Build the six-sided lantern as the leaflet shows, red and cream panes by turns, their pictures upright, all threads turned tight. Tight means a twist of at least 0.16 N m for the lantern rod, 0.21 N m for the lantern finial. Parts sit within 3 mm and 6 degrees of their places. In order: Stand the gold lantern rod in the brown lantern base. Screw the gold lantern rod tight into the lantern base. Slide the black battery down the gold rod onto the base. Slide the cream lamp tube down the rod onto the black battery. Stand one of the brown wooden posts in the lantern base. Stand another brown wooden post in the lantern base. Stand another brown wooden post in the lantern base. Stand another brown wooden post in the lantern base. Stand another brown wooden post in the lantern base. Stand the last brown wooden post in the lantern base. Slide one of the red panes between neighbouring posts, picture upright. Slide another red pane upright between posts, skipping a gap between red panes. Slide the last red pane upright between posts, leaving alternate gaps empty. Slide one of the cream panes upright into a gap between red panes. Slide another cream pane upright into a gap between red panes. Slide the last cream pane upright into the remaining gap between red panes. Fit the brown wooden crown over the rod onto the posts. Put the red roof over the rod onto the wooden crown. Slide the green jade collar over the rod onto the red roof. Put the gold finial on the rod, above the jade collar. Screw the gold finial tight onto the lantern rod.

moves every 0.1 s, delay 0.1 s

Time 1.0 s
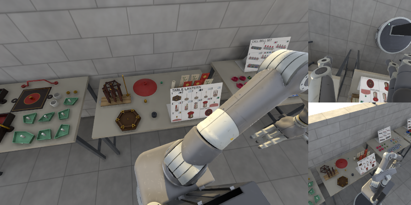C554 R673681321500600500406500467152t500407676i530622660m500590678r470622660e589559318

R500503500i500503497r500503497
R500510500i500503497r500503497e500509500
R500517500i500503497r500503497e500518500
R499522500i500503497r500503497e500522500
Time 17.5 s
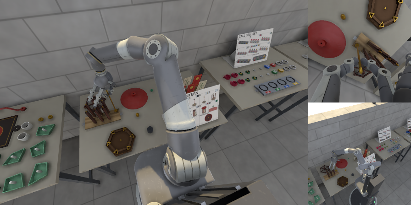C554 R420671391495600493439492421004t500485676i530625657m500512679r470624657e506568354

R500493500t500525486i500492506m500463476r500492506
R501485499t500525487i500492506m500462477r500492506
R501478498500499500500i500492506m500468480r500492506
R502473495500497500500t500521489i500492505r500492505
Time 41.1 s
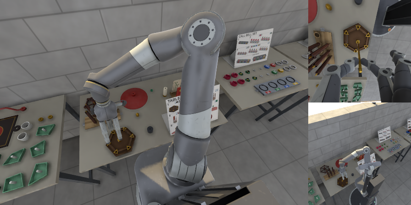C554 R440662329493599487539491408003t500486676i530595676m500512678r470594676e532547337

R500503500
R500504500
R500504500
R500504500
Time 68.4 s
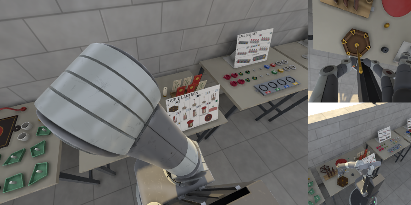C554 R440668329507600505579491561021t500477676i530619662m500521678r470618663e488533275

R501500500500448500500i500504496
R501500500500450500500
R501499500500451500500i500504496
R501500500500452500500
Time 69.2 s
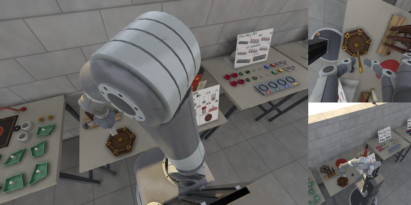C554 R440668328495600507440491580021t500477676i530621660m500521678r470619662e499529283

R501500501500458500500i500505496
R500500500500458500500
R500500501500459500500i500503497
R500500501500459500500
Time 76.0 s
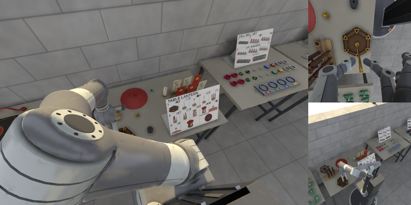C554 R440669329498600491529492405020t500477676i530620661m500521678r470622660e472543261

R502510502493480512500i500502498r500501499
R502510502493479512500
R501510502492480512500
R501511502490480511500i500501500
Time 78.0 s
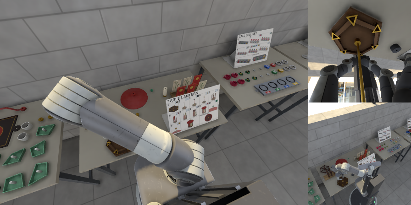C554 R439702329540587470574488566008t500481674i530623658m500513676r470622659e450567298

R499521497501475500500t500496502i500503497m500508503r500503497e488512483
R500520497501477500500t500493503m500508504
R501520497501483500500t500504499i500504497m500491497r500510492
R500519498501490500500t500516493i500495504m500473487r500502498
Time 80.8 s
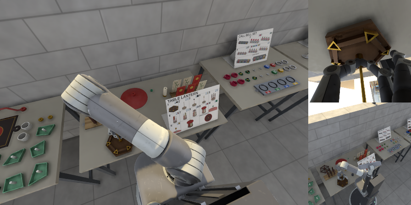C554 R439718332512587452599488503000t500492670i530600674m500509675r470601673e449577312

Rt500514494i500492505m500469482r500493505
Ri500492505r500492505
R502507494t500510496i500498502m500474486r500497502
R502503496500500499500t500496502i500508495m500493496r500507495
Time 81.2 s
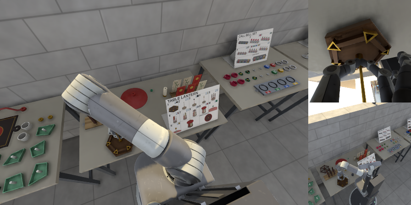C554 R439718332512587452599488502000t500492670i530609668m500508675r470610668e449577312

R502500497t500481505i500514490m500514502r500511492
R502498497500499499500t500477505i500513490m500521503r500511492
R500497498t500477506r500508494
R499497500500498499500t500488502r500506496
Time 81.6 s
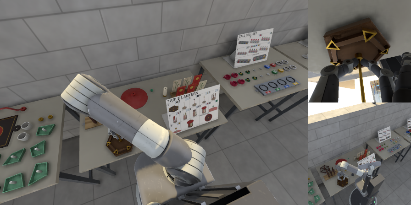C554 R440718331513587452599487503014t500480674i530621660m500517676r470619661e450576311

R500498501500497498500t500495501
R500500500500497497500t500499500
R499501499500496497500
R498501498500496498500r500502498
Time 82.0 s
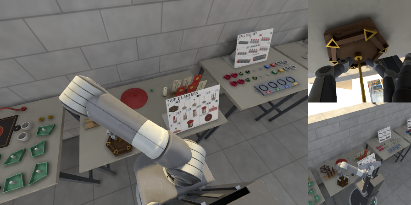C554 R440717331518586453598484507037t500469676i530625657m500529678r470623658e449577310

R499500496500496498500
R500500495501496498500
R500502497501497498500
R500504498500498499500
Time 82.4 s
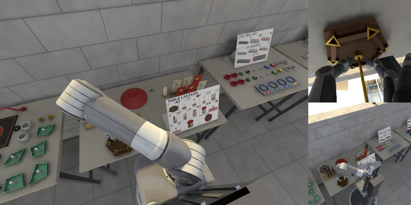C554 R440717330523586455597481513037t500469676i530625657m500529678r470623659e447578307

R500506499
R500508499
R500507500
R500505500
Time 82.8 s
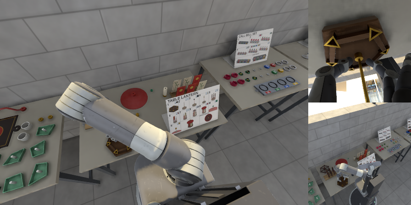C554 R439720329525586455597480515037t500469676i530625657m500529678r470623659e446580307

R501505501
hold
Rt500498501
R502504501
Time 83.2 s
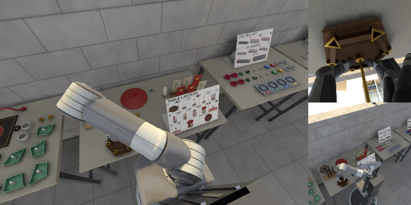C554 R439720329524586455597481515035t500471675i530625657m500529678r470623659e446581308

Rt500497502
Rt500496502
Rt500497502r500502498
R503505501501500498500t500500501m500497500
R503506501t500505499i500497502m500490498r500499500
R504506502t500511497i500493506m500482495r500496503
R505506502501500497500t500513497i500493506m500481494r500493506
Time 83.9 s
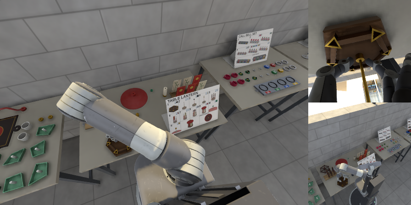C554 R439720329524586455597481515031t500472675i530624658m500526677r470621660e446581308

R505506502t500499501i500503497m500505502r500507494
Rt500495502m500509503r500511491
Rt500493503m500510503r500509492
Rt500492503m500505501
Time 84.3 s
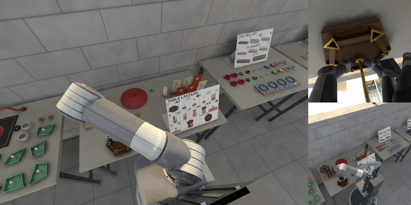C554 R439721330525586455597480515024t500476674i530622659m500524678r470621660e445581308

Rt500491503m500501500
R503504501501505500500t500491503m500499499r500503497
R503501501501512503500t500490504
R503500502501517505500t500489504m500499500
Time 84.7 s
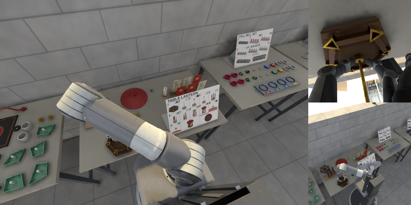C554 R440721330523586455597480512029t500475674i530624657m500528678r470622660e446581308

R502500502500519505500t500490503r500504496
R501501501500514504500
R500502501
R500502501500502500500
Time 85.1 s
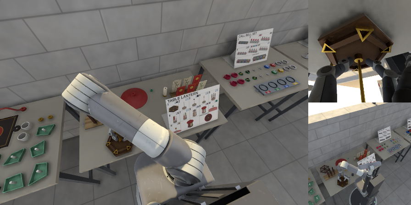C554 R440720329506587451599487489034t500470677i530625657m500527678r470622659e450576313

Rt500495501
hold
hold
R499502501501500500500t500505500m500495500r500503497
R498503501t500507499m500489500
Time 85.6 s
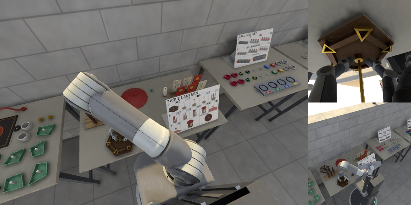C554 R440720330505587451598488487034t500469677i530625657m500527678r470622659e450576313

Rt500507499m500494500
R501502501t500507499m500498499r500503497
Rt500507499m500499499
Rt500506499
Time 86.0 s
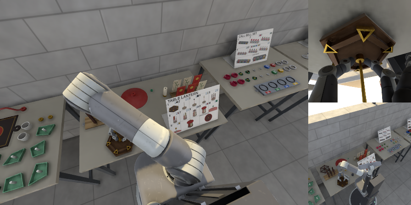C554 R440721330504587451598488487024t500475676i530625657m500523679r470621660e450576313

Rt500504499i500500501m500493498
Rt500511496i500496504m500481493r500501499
Rt500518493i500493506m500470487r500497502
Rt500521491i500493506m500467485r500494505
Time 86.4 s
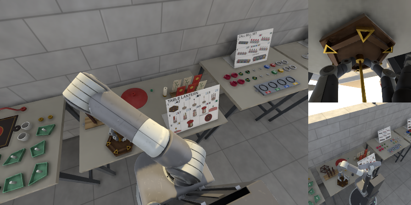C554 R440721330504587452598488487020t500478676i530623658m500521678r470620661e450576313

R501501500500502500500i500492506r500493505
R501501501500509500500i500492506r500495503
R502501501500516500500i500492506r500496503
R502501501500515500500i500492505r500493504
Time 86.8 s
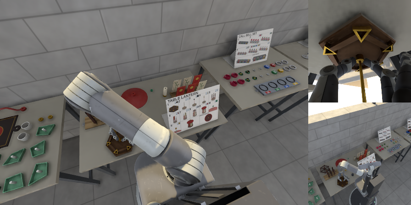C554 R440721330500587451597488478019t500478675i530613666m500521678r470610668e451576314

R502501500500510500500i500492505m500469486r500493504
R501501500501506500500i500492505r500496502
Ri500492505r500495502
Ri500493504r500495503
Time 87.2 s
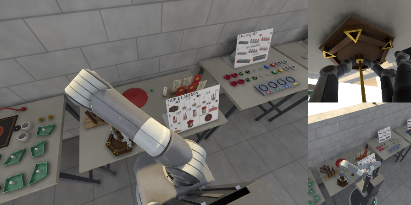C554 R440721330493588452593488466019t500478676i530604672m500520677r470604672e452575315

Rr500494503
R501501501500502500500r500495502
R501501500500509500500e501499500
R502501500500517501500i500498500r500497501
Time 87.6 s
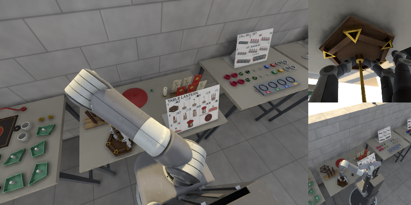C554 R440721330492587452592488463019t500478676i530599675m500520677r470597675e452574315

R502501500500516501500
R502501501500511500500i500498501
R502501502500506500500i500498501m500470487
hold
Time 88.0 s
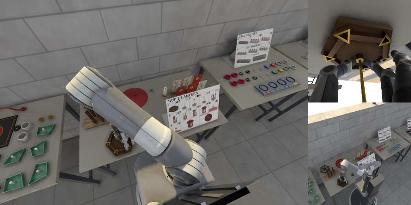C554 R440721329483587454584488446018t500478676i530597675m500520677r470595676e454573315

R502501502501501500500
hold
Rt500516494m500477491
Rt500505498m500492498
Rt500499500m500501500
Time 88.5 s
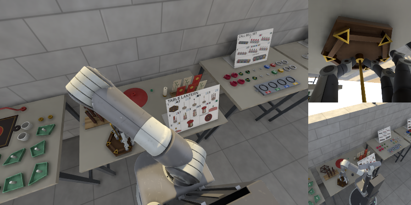C554 R440721329483587454583488446019t500478676i530595676m500520677r470595676e454573315

R502501502500497500500t500498500m500502500
R501500501500491500500t500497500m500503500
R500500501500480500500t500496500m500503500
R498500500500469500500m500503500
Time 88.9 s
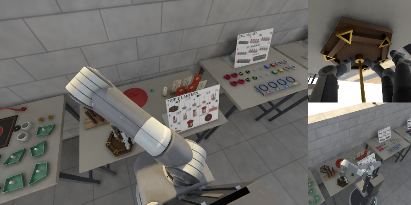C554 R440720330488587453589488455025t500474676i530595676m500523677r470595676e453573315

R497500500500464500500m500501500
R496501500500463500500t500498500i500502499r500502499
R497501500501471500500i500504498m500501500r500506497
R498501499501481499500i500504498
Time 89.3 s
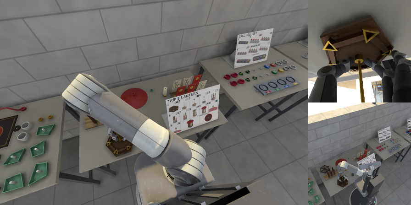C554 R440721330513587453599489506029t500473676i530598675m500525678r470596676e450577312

R499501498500491499500t500498500r500504498
Ri500501499
hold
R501501499500500500500t500497500m500499500
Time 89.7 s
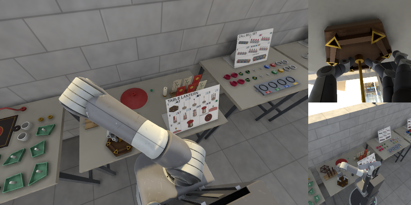C554 R440721330519587455598488518030t500473675i530601673m500526678r470600673e448578310

Rt500502501i500524484m500497501r500524483
R500501499500500499500t500506501m500494501
R500500499500500498500t500504499i500517488m500494498r500518488
R501501499t500512496i500499501m500483493r500500501
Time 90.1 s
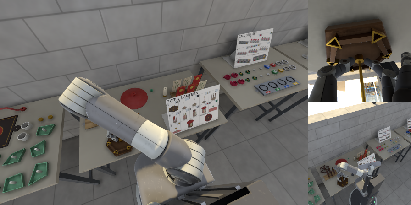C554 R439720330520587456597487518025t500474676i530621660m500523679r470620660e448578310

R501501500500501499500t500518493i500492506m500474488r500493506
R501500500500505499500t500513496m500481493
R501500500500511500500t500507498i500492506m500490497r500492506
R502500501500521501500i500492505r500492506
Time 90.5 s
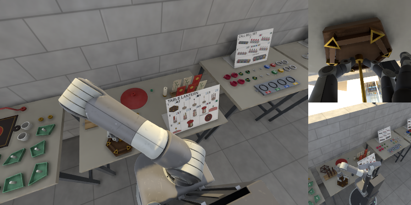C554 R440721330519587455598486513020t500477675i530615665m500520677r470616664e448578310

R503500501500529501500t500508498i500492505m500489497r500492505e507494509
R503500500500533502500t500510497i500492505m500486496r500492505
R503501499500532502500t500513496i500492505m500484494r500493504
R502501499500526501500t500514495i500492505m500480493r500492504
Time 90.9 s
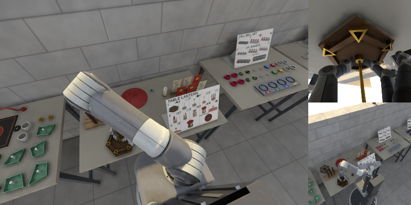C554 R440721330496587451595488470020t500476675i530606671m500519677r470606671e451576313

R502501500500519500500t500516494i500493504m500478491
R501501500500513500500t500518493m500476490r500494503
R501501500501507500500r500494503
R500501500501503500500
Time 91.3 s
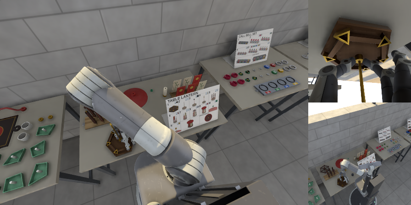C554 R441721330483587454584488446018t500477675i530598675m500519676r470599675e453573315

Ri500499500
hold
hold
R499501499499502500500t500523490i500498500m500469486
R500501499499504500500t500524489m500467484
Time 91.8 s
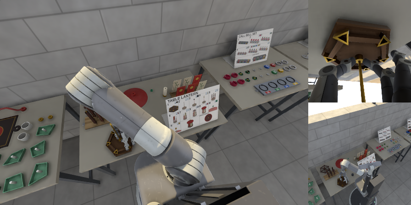C554 R441721330483588455583488445018t500477675i530597676m500519676r470595676e454573315

R500502499499508499500t500525489m500466484
R500502499498514498500
R501502499499520499500
R502502498500525500500m500469486
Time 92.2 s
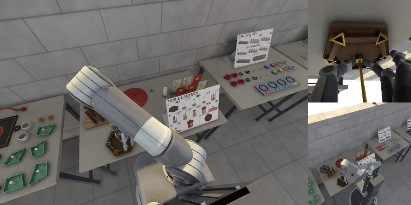C554 R440720330478587455574485435015t500478675i530594676m500517675r470595676e454573316

R502504497500527500500t500521491m500468484
R501505495500528500500
R500506495500526500500e497499493
R499506495500523500500
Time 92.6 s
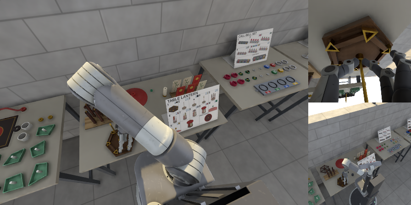C554 R441720330462587467543485411006t500487671i530595676m500516677r470595677e456569315

R498506496499517500500
R498506497499510499500
hold
hold
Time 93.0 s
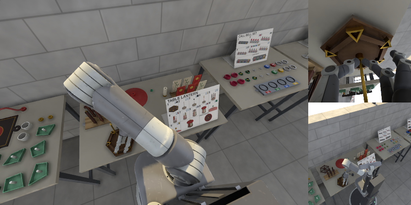C554 R441719330455587478518485403004t500488671i530595676m500516677r470595677e456567313

R497504498t500512495m500468482
R497501498500498500500t500506498i500508497m500477488r500508496
R497499498500492500500t500493503i500516491m500496497r500517491
R496497499500485501500t500484505i500522487m500510501r500528482
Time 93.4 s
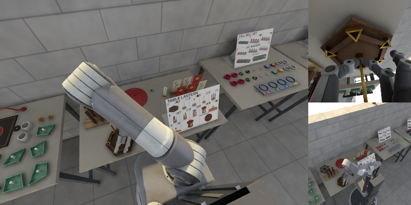C554 R442719330456587479519486403004t500488671i530596675m500516677r470596676e456567312

R495497500500476501500t500483505m500513502
R497499501501469500500t500484504i500513491m500514503r500511491
R498500502501466500500t500493501i500510492m500506501r500505495
R498500502500465501500t500498500
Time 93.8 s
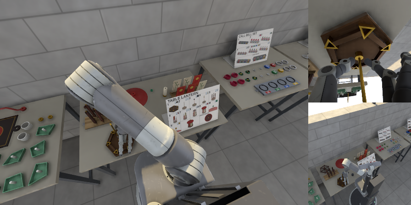C554 R441718329465587466550487414030t500473676i530618662m500526678r470622660e457567314

R498500501500465501500
R497501501501467501500i500501499
R497503501501474500500
R499504500500481500500
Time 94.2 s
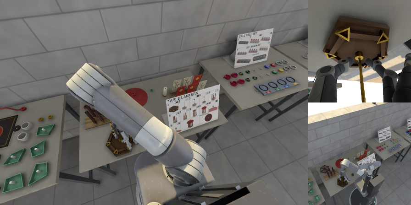C554 R440718330485587454587489452034t500470676i530625657m500527678r470624657e455571315

R499505500500488501500
R500506500500493500500
R500504500
R500502500
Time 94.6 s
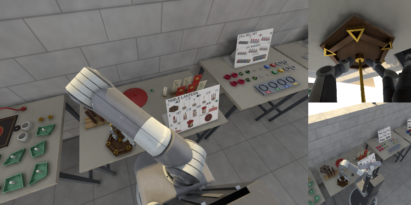C554 R440720330495587452595489471034t500470676i530624657m500527678r470624657e453574315

hold
hold
Rt500504500m500495500
hold
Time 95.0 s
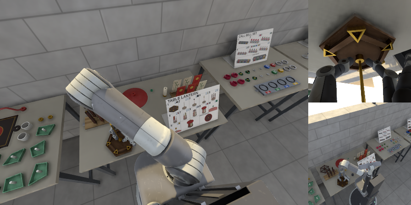C554 R440721330496587452595489472033t500471676i530624657m500527678r470624657e453574315

Rt500504500
Rt500505500m500495500
Rt500505500m500500501
Rt500505500m500501500
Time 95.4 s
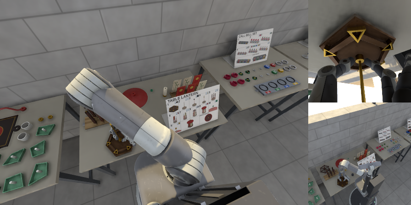C554 R440721330496587452595489472025t500474676i530624657m500523678r470624657e453574315

R500501499500500500500t500505500
Rt500504499i500499501m500492498r500499501
Rt500510496i500494505m500481493r500496504
Rt500517493i500493506m500471488r500493506
Rt500518492i500492506m500471487r500492506
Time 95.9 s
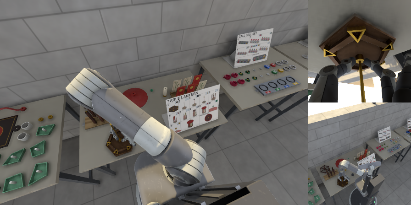C554 R440721330495587452595489472020t500477676i530622660m500521678r470623659e453574315

Rt500513495i500492506m500479492r500492506
R500500500500502500500t500511496i500492506m500482494r500492506
R501500500500503500500t500508497i500492505m500487496r500492505
R501500500500506500500i500492505r500492505
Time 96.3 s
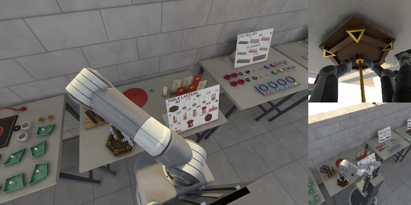C554 R440721330495587452595489470020t500478675i530612667m500521678r470613666e453574315

R501500500500510500500t500509497i500492505m500486495r500492505e500498499
R501500500500512500500t500511496i500492505m500483494r500492505
R501501500500511500500t500509497i500492505m500487496r500492505
R501500501500508500500i500493504r500491504
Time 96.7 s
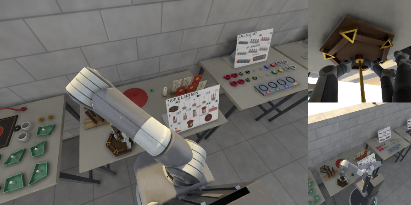C554 R440721330488587453589489457020t500477676i530602673m500521678r470603672e453574315

Rt500510497m500485495
Rt500512495i500498501m500481493r500495502
Rt500514495m500479492
Rt500516494m500476490
Rt500519493i500499500m500472488
R500498500
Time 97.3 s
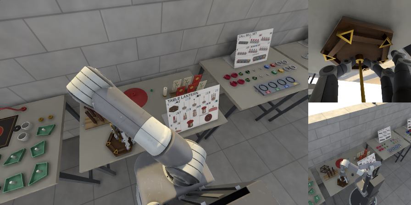C554 R440721330486587453587489452019t500477675i530597676m500520678r470594676e454573316

R500497500i500499500
Ri500498500
R500498500
Rt500516493m500477490
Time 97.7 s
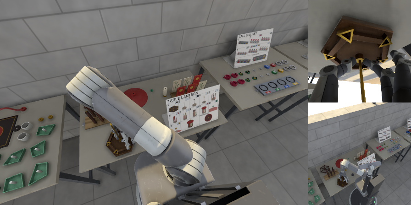C554 R440720330486587453587489452017t500478676i530595676m500519677r470594676e454573315

R501502500t500511495i500502500m500482492r500501500
Rt500511495i500503499m500481491r500503499
Rt500512495m500480491
Rm500479490
Rt500513495m500478490r500500499
Rt500507497m500488495r500499500
R501501500t500499500m500499500
R501500500t500498500m500502500
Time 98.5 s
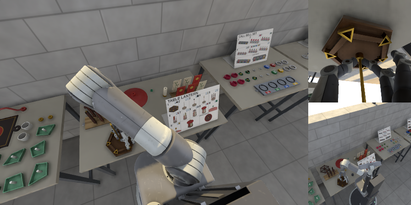C554 R440719330485587453587489452011t500481674i530597675m500515676r470596675e454572315

Rt500498500m500502500r500501500
R501499499
hold
R501494503m500501500
R502487507
